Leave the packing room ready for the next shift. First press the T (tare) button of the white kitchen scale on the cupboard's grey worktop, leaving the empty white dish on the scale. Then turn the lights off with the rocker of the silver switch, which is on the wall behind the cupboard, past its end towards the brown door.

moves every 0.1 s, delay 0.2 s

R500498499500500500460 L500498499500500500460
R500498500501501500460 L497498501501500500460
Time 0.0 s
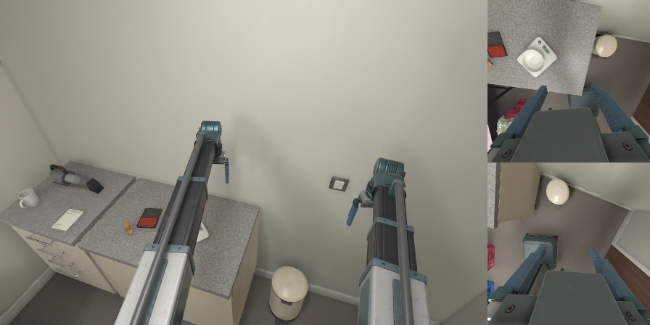C539 R604678384500600499600500492080e593615361 L473678438500600500600500493080e471615414

R500498502502503499460 L492498505501499500460
R500498505505507498460 L483498512502497500500
R500497508508512498460 L474498521504496500500
R500497511510514498460 L465498527506496500460
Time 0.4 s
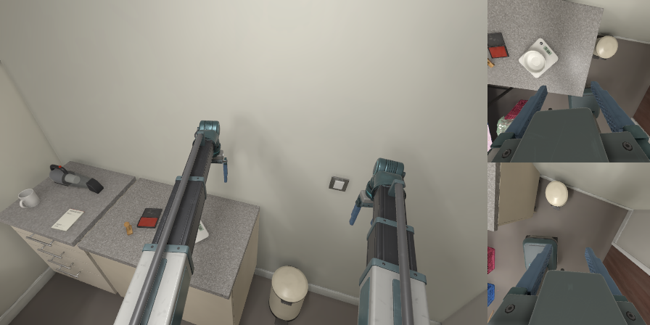C539 R604678385501600502599499489053e593615361 L471678441500600501600500494076e469615414

R500495512510515498460 L459497532507495500460
R500494514512513498500 L456497534507494501460
R500492516514509497500 L457497533506494501500
R500490517514505496500 L463496528506495500500
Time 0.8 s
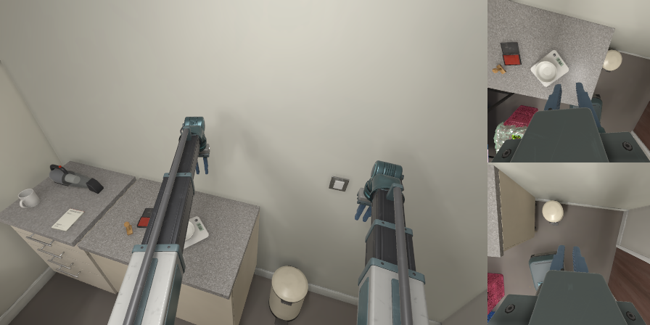C539 R605677390506599513595499470014e591615358 L458678452500600509600500500026e457615421

R500488517514501495500 L469496523505496500500
R500489513511499495500 L478496516504497501500
R500492508508499497500 L486497510503498501500
R500494504 L494498504
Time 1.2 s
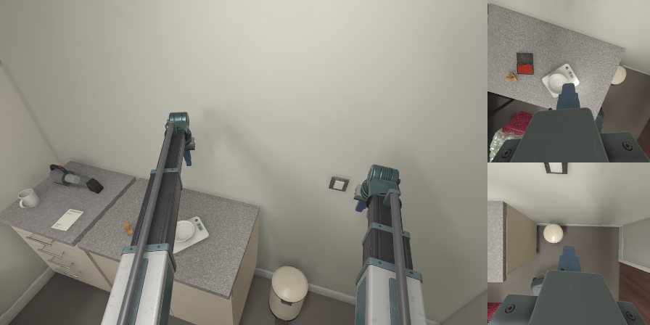C539 R605674398514593535593500462000e587615353 L440677466499599517600500508000e444615430

R501497500502500499500
L500498499
R500498498500500500500
hold
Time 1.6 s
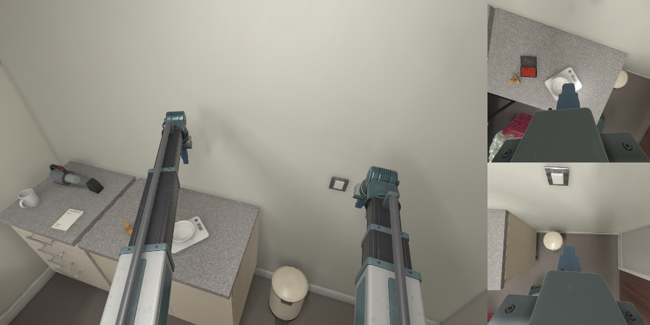C539 R605672400516590540593500463000e585615351 L438677468498598519600500509000e441615431

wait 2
R500500499 L500499499
R500503499e500505502 L499503499e499505501
R499507499e500509501 L499507499e499509501
R499510499e500512501 L500510499e500512501
R500513499e500515501 L500513499e500515501
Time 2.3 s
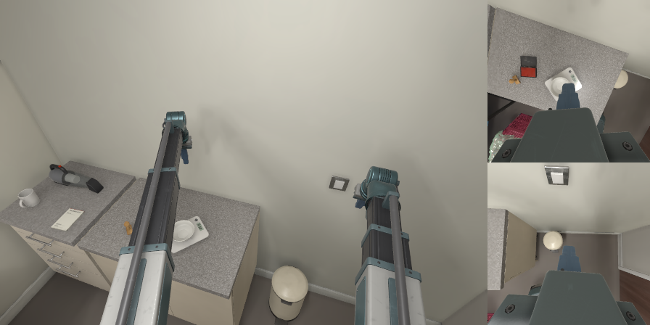C539 R605672400516590540593500463000e585616351 L438677468498598519600500509000e441616431

R500517499e501518501 L500516498e500518501
R500520499e501520502 L500519498e500520501
R500522499e501521502 L500522499e500521502
R500525498e502522504 L500525499e499522504
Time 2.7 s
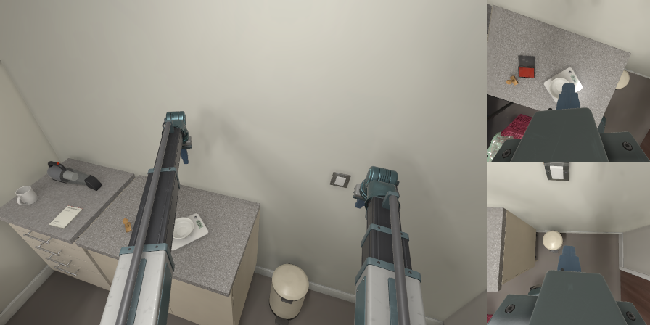C539 R605672400516590540593500463000e585615351 L438677468498598519600500509000e441615431

R500527498e502521505 L500527499e499521504
R500526499e501521504 L500526499e499521503
R500524499e500521502 L500525499e500521501
R500525499e500522501 L500526499e500522501
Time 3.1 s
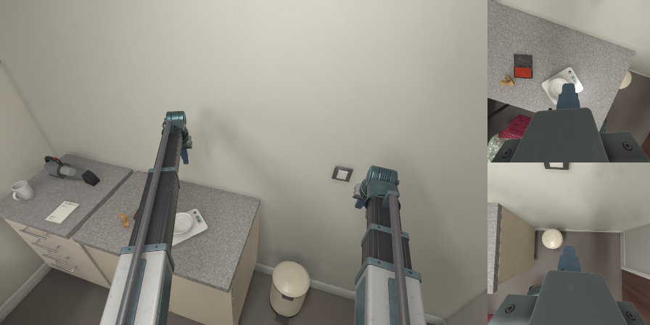C539 R605673400515591538593500463000e586615352 L438677468498598518600500509000e441615432

R500524499e500521501 L500525499e500521501
R500525499e501522502 L500526499e500522502
R500525499e501521502 L500526499e500521502
R500525499e501521502 L500526499e499521502
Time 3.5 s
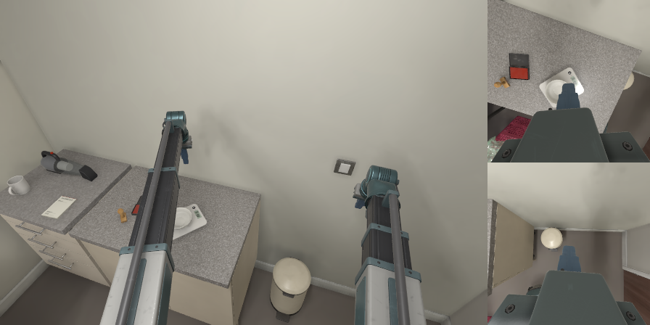C539 R605673400515591538593500463000e586615352 L438677468498598518600500509000e441615432

R500525499e500522502 L500526499e499522501
R500526499e500522502 L500527499e499522501
R500524499e500522501 L500525499e500522501
R499524499e500522500 L500525499e500522501
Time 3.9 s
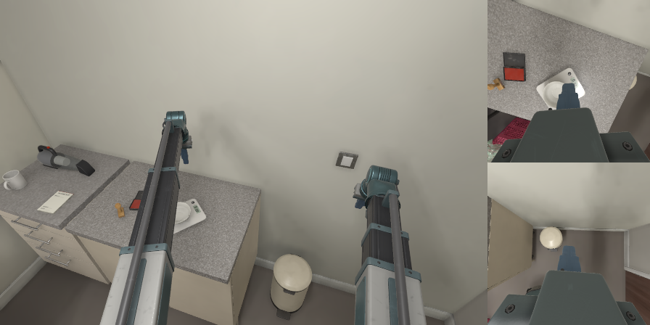C539 R605673400515591538593500463000e586615352 L438677468498598518600500509000e441615432

R499525498e500522501 L500526499e500522501
R500525499e501522502 L499526499e499522502
R500525499e501521502 L499526499e499521501
R500524499e500521501 L500525499e500521501
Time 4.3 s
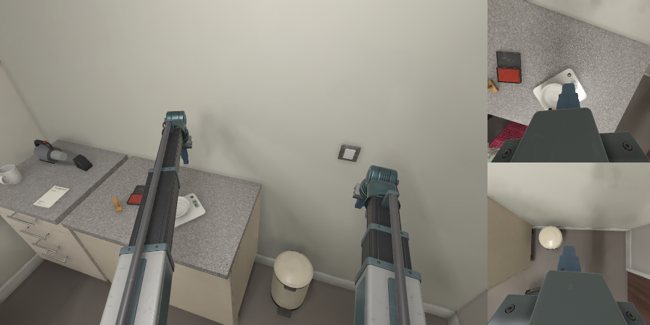C539 R605673400515591538593500463000e586615352 L438677468498598518600500509000e441615432

R500524499e500521501 L500525499e500521501
R500524499e501521501 L500525499e500521501
R500526499e501522502 L500527499e500522502
R500525499e501521502 L500526499e500521501
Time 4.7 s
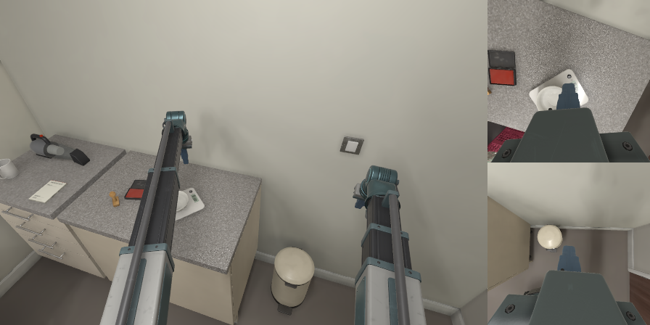C539 R605673400515591538593500463000e586615352 L438677468498598518600500509000e441615432

R500525499e500522501 L500526499e500522501
R500525499e501522501 L500526499e500522501
R500524499e500521501 L500525499e500521501
R500524499e500521501 L500525499e500521501
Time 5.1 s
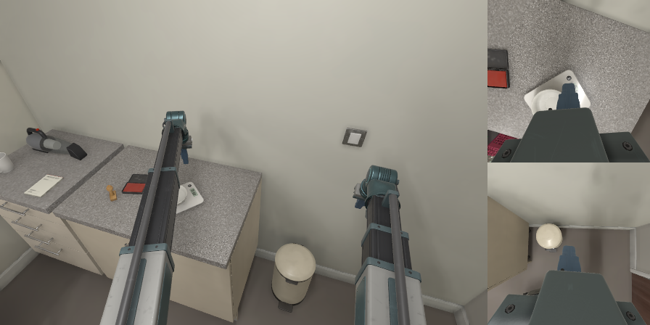C539 R605673400515591538593500463000e586615352 L438677468498598518600500509000e441615432

R500525499e501521502 L500526499e500521501
R500525499e501521502 L500526499e500521502
R500525499e500521501 L500526499e500521501
R500524499e500521501 L500525499e500521501
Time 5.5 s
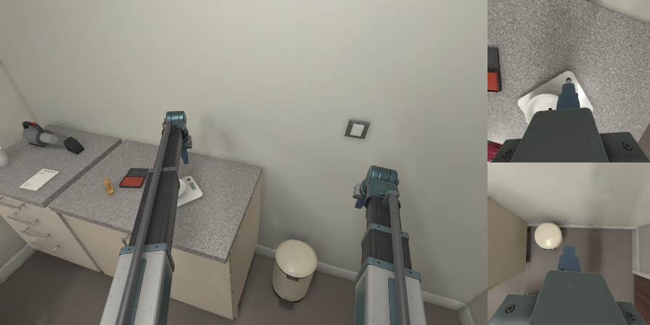C539 R605673400515591538593500463000e586615352 L438677468498598518600500509000e441615432

R500524499e500521501 L500525499e500521501
R500523499e500522500 L500523499e500522500
R500520499e499522498 L500521499e500522499
R500515499e499519498 L500516499e500519499
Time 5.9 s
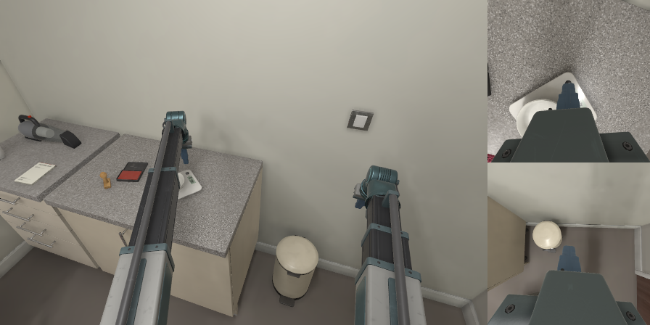C539 R605673400515591538593500463000e586615352 L438677468498598518600500509000e441615432

R500510499e500513500 L500510499e500513500
R500506499e500508501 L500505499e500508501
R500503499e500504501 L500502499e499504501
hold
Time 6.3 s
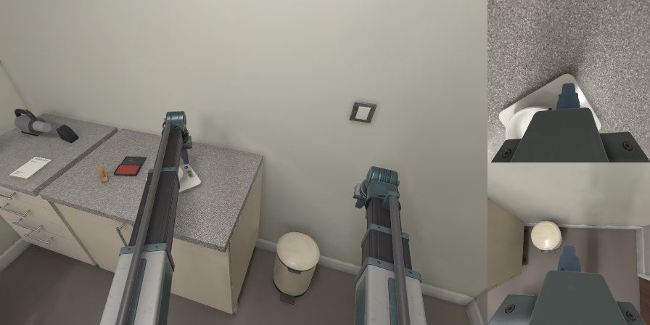C539 R605672400516590540593500463000e585616351 L438677468498598519600500509000e441616431

hold
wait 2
L499499500
R499500500
R499501500 L500501499
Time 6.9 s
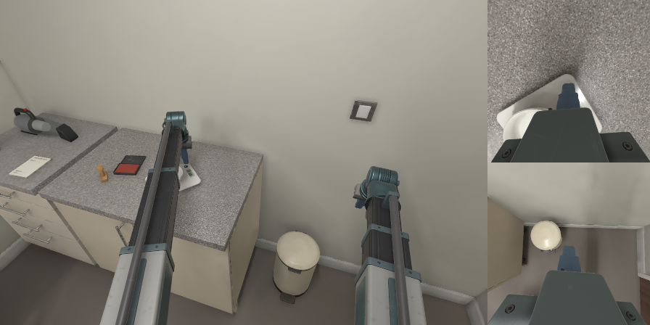C539 R605672400516590540593500463000e585615352 L438677468498598519600500509000e441615431

R500501499 L500501499
R500501499 L500501499
R500502499 L500501499
R500502499 L500502499
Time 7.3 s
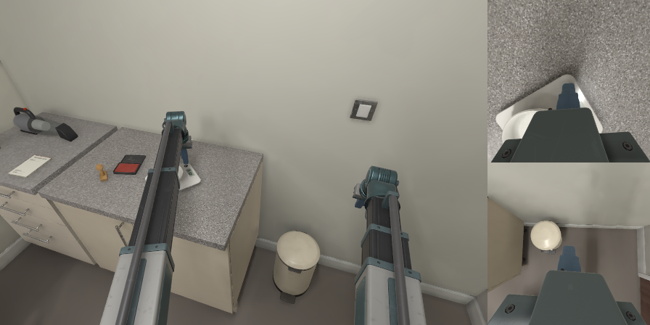C539 R605672400516590540593500463000e585615352 L438677468498598519600500509000e441615432

R500502499 L500502499
R500503499 L500502499
R500503499 L500503499
R500503499 L500503499
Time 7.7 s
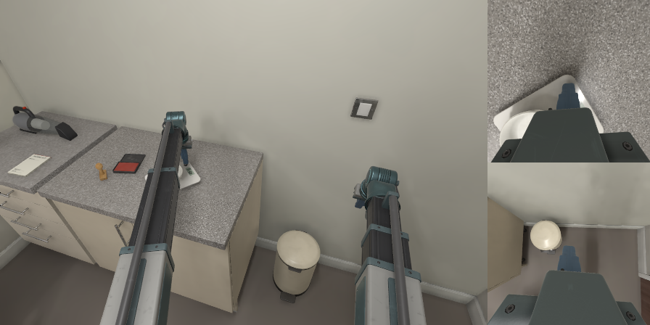C539 R605672400516590540593500463000e585615352 L438677468498598519600500509000e441615432

R500503499 L500503499
R500498500e500500501 L500498499e500500501
hold
hold
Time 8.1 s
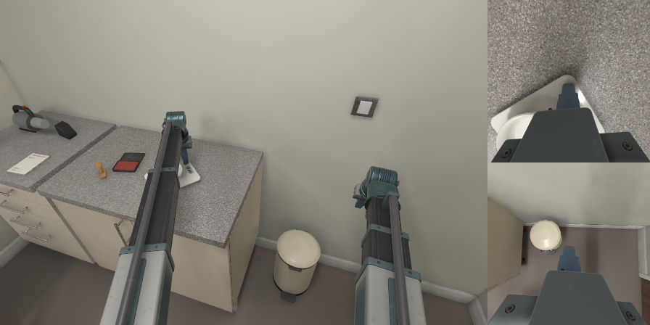C539 R605672400516590540593500463000e585615352 L438677469498598519600500509000e441615432

hold
hold
R500497499502500499500 L500497499504500500500
R500494499504500498500 L500494499508500501500
R500490501508500497500 L500490497513500501500
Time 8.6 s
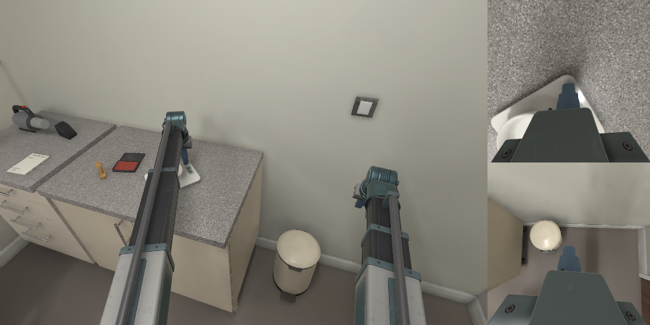C539 R605672400516590540593500463000e585615352 L438677468498598519600500509000e441615432

R500485504512500496500 L500486494517500501500
R501479509515500494500 L501482491519500502500
R502474515517499493500 L501478490520500502500
R503471521518499493500 L501476488520500502500
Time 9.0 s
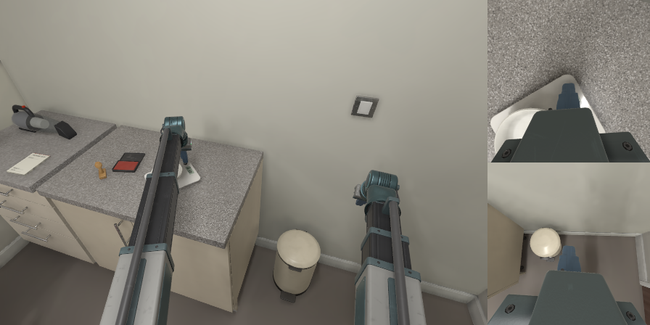C539 R605669401519586547593500463000e583615346 L438675467497594533600500510000e442615419

R503468525518499494500 L501475485519500502500
R503466527518499494500 L502475485517500502500
R504464528518499493500 L502478487514500501500
R504462528518499493500 L501483490510500501500
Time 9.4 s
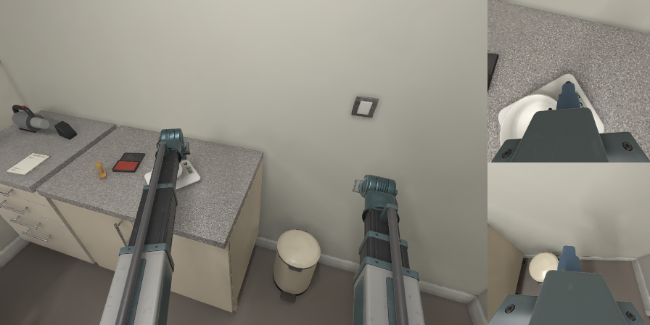C539 R606657410527566570593500464000e580615343 L438665462494578562600500510000e444615399

R504461527518499494500 L500489493506500501500
R504459527519499494500 L500494497
R504458527519499493500 L500497499
R503458527518499493500
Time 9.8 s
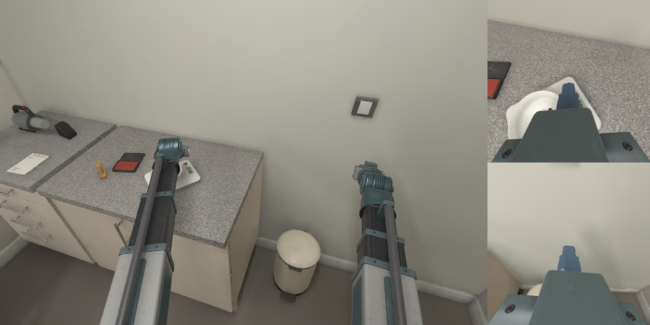C539 R608644421531545584594500465000e580615346 L439658458493568573600500510000e445615387

R504457527519500494500
R504456527519500494500
R503456528519499494500
R503457529518499494500
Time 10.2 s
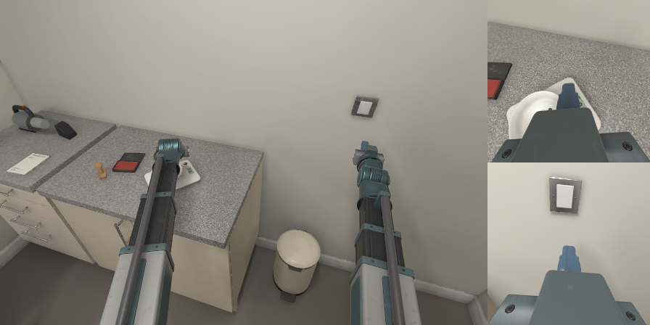C539 R610624435533514593594500467000e581615353 L439657458493567574600500510000e446615387

R504460529517499494500
R504468527513500495500
R503477524509500497500
R502484517506499498500
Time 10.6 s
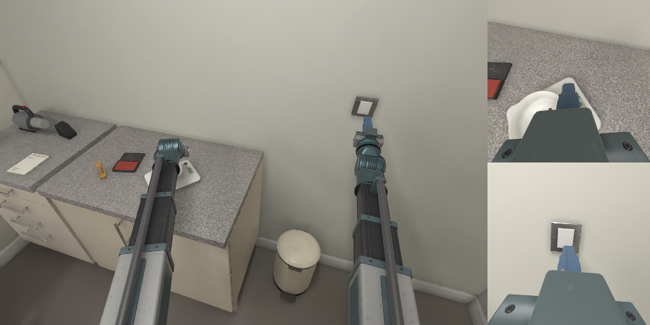C539 R612607448532486594595500468000e584615366 L439658458493567574600500510000e446615387

R502490510504499499500
hold
R500497500
hold
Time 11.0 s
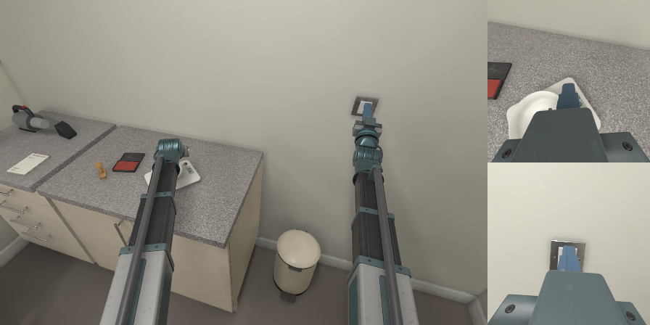C539 R613601457530476592595500469000e586615375 L439658458493567574600500510000e445615387

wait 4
R500497498
hold
hold
hold
R500498500
R501499501
R501499503499501500500
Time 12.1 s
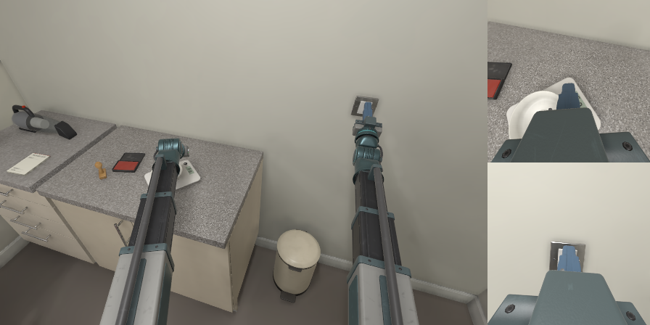C539 R613600457530475592595500469000e586615375 L439658458493567574600500510000e445615387

R501499503
R501499503
R501499503
R501499504
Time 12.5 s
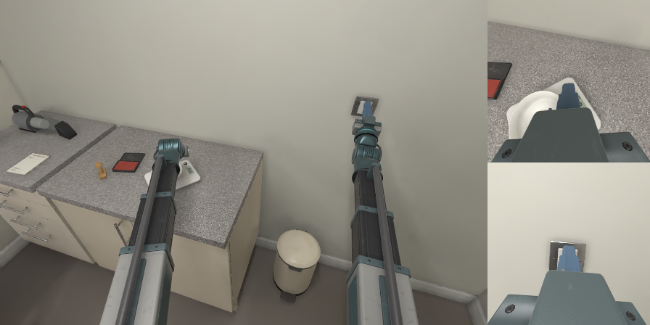C539 R613601459531476592595500468000e586615377 L439658458493567574600500510000e445615387

R501499504499500500500
R502500503
R502499503
R501499503
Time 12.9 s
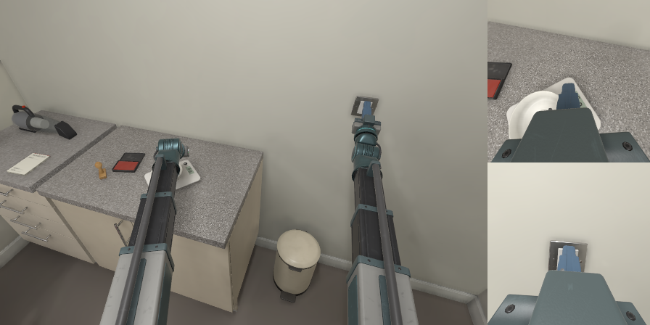C539 R614601461531477592595500468000e586615379 L439658458493567574600500510000e445615387

R501499504
R501498504
R502498504
R502499505
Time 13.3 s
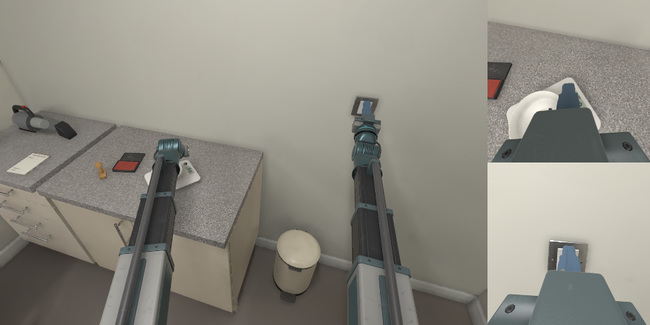C539 R615601463531477592595500468000e587615380 L439657458493567574600500510000e446615387

R502498506
R503498508
R500499500 L500499500
hold
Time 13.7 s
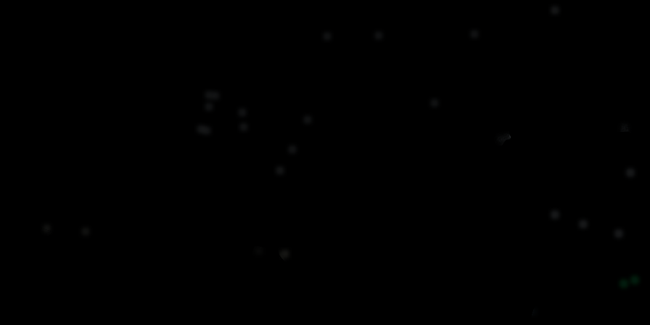C539 R615601464531477592595500468000e587615382 L439657458493567574600500510000e446615387

hold
R501497500
hold
hold
R498498492500500500540 L500498499500500500540
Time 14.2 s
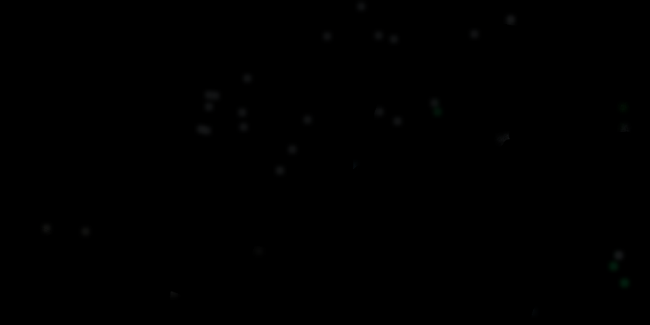C539 R615602463531478592595500468000e587615381 L439658458493567574600500510000e445615387

R495498482500500500540 L500498499500500500540
R491497470501500500540 L500498499500500500540
R489497463501500500540 L500498499500500500540
R489498464500500500540 L500498499500500500540
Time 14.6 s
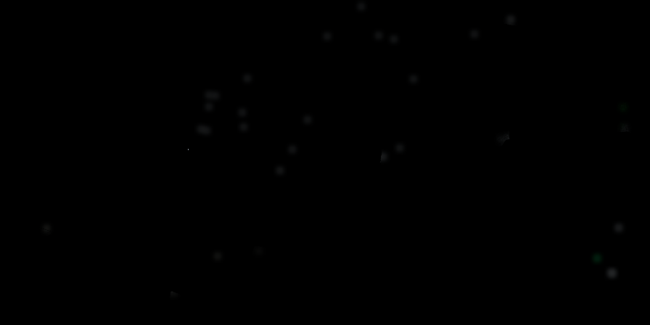C539 R613602458531477592595500468009e586615378 L439658457493567574600500510000e445615387

R490498469500500500540 L500498499500500500540
R493498478500500500535 L500498500500500500540
R496498487 L500498500500500500540
R499499494 L500498499500500500526
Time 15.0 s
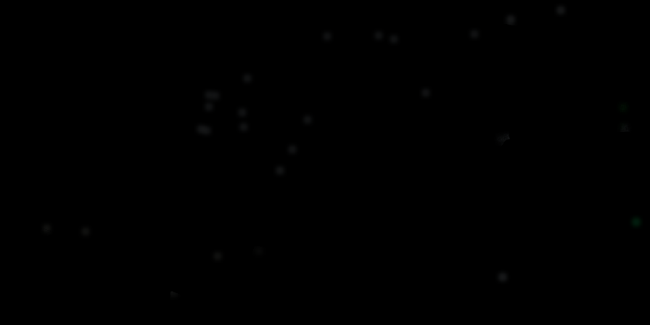C539 R609601445531477592595500468059e582615363 L439658458493567574600500510039e446615387

hold
R500498499
hold
hold
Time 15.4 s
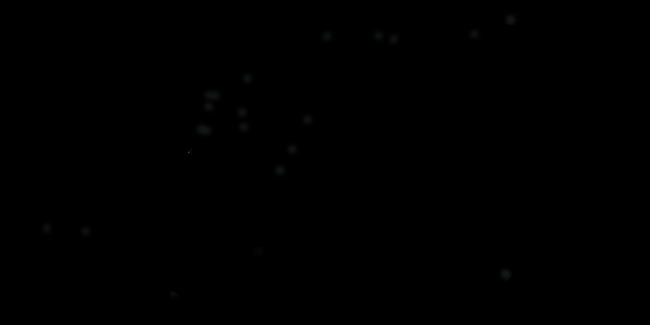C539 R608602442531477592595500468080e581615360 L439658458493567574600500510080e446615387

hold
hold
hold
hold
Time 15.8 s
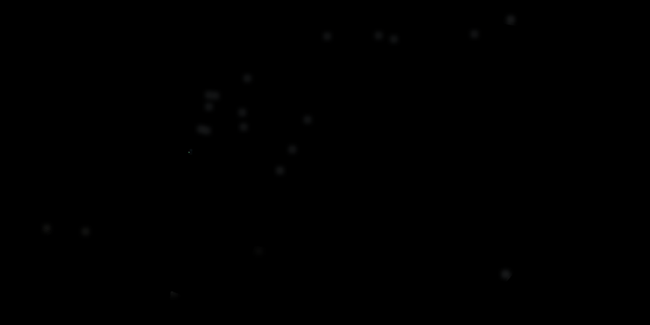C539 R608601442531477592595500468080e581615360 L439658458493567574600500510080e446615387

hold
hold
hold
hold
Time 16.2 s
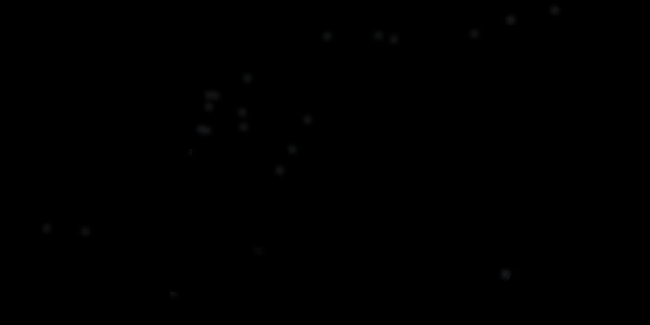C539 R608601442531477592595500468080e581615360 L439658458493567574600500510080e446615387

done
